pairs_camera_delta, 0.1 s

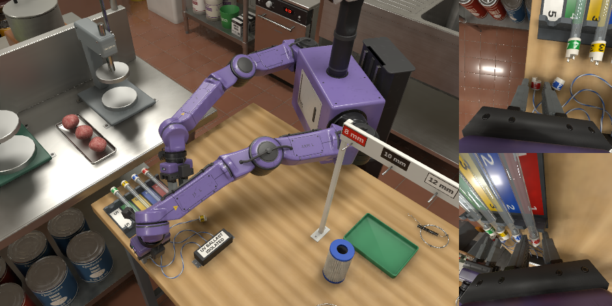R -156 145 1243, 6 98 18, 68 -17 72, 28. L -227 285 1123, -20 57 80, 77 -42 49, 29. Base. Camera 1015, -2 -70 -71

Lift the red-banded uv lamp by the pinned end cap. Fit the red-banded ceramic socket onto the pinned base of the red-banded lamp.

R: position x=-1 y=+3 z=+1 rotation rx=+0.0 ry=+0.0 rz=+0.1 | L: position x=+1 y=+4 z=+2 rotation rx=+0.0 ry=+0.0 rz=-0.1 | base forward=+0 left=+0 turn_left=+0.0
